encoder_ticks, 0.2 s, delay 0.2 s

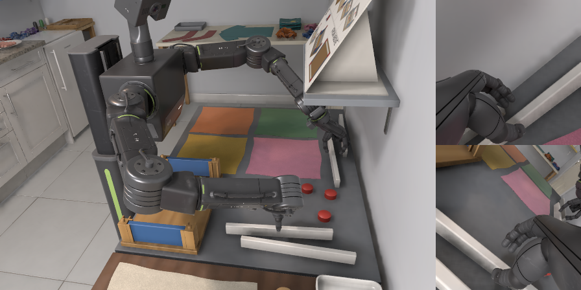R joints 84 63 -98 87 126 -67 -82, 487 -289 52, 0 0 -100, -6 100 0, 32, tips 13 17 104, 20 62 105, 5 62 105, -8 34 56, -18 33 50. L joints 95 20 -115 77 61 -52 75, 653 81 52, 0 0 -100, -100 -3 0, 32, tips 12 -17 105, 20 -62 105, 5 -62 105, -8 -34 56, -18 -33 50. Torso joints 643. Base. Camera 514 -971 713, -21 83 -52, 98 21 -7
2999,2770,935,3037,3477,1290,1117,32,13,17,104,20,62,105,5,62,105,-8,34,56,-18,33,50,3124,2280,737,2919,2746,1460,2906,32,12,-17,105,20,-62,105,5,-62,105,-8,-34,56,-18,-33,50,643,0,0,2048

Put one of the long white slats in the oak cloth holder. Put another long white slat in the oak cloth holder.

2983,2764,931,3028,3477,1305,1103,33,13,17,104,20,62,104,5,62,105,-8,34,56,-17,33,50,3107,2275,735,2907,2732,1470,2912,33,12,-17,105,20,-62,106,5,-62,105,-8,-34,56,-18,-33,49,643,0,0,2048
